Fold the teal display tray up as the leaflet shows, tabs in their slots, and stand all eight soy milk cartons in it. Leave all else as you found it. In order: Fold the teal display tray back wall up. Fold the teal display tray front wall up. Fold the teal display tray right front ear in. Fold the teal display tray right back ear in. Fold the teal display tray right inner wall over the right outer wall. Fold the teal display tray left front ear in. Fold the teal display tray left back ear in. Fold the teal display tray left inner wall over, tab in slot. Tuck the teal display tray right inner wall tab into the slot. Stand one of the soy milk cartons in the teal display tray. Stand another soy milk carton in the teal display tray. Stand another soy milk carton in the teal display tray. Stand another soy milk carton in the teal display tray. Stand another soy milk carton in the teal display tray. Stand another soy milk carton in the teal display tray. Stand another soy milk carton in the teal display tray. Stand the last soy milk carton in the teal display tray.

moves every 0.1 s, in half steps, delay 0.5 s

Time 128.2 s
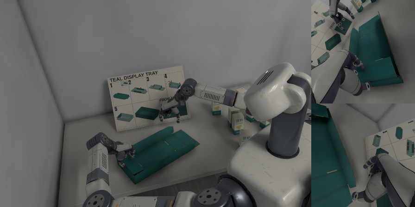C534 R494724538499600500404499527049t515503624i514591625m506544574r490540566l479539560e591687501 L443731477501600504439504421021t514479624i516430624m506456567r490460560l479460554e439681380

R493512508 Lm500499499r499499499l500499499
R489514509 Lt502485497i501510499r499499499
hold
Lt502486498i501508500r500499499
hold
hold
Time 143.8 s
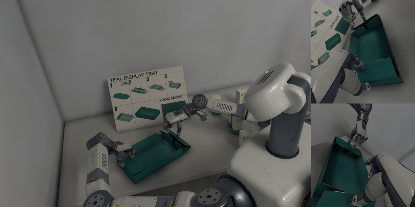C534 R489725511458590488414456474067t516492623i515604624m506544574r490540566l479539560e603701496 L443731477501600504439504421021t514479624i516430624m506456566r490458559l478460553e439681380

hold
Rt499498500
hold
hold
hold
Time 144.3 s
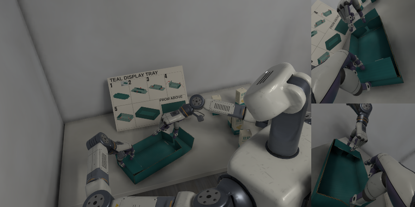C534 R486724509458590488414456474068t516490623i515604624m506544574r490540566l479539560e601701496 L443731477501600504439504421021t514479624i516430624m506456565r490458559l478460553e439681380

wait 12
R509498516
R528490527
R551488545
R567496555
R576516564
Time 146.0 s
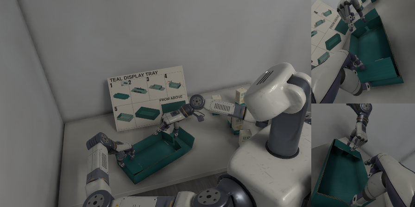C534 R487724509458590488414456474071t515488623i515604624m506544574r490540566l479539560e601701496 L443731477501600504439504421021t514479624i516430624m506456565r490458559l478460553e439681380

R571536560
R545558541e529510491
R515572519
R490570502
R477558493
